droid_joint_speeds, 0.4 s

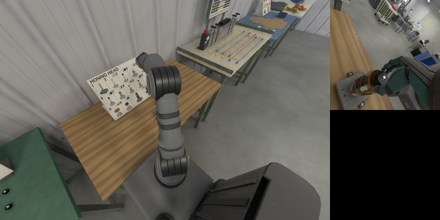R joints 38 28 11 87 -32 91 137, 361 -269 204, 1 1 -100, -92 -40 -1, 41, tips 12 12 104, 20 65 105, 5 66 106. Torso joints 536. Base. Camera -8 105 720, 42 -43 -80, -72 -70 0

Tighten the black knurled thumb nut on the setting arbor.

[0.17, -0.79, 0.06, 1.05, -0.47, -1.47, -1.46, 0.47, 0.000, 0.000, 0.000, 0.000, 0.000, 0.000, 0.000, 0.000, 0.000, 0.000, 0.000, 0.000, 0.000]
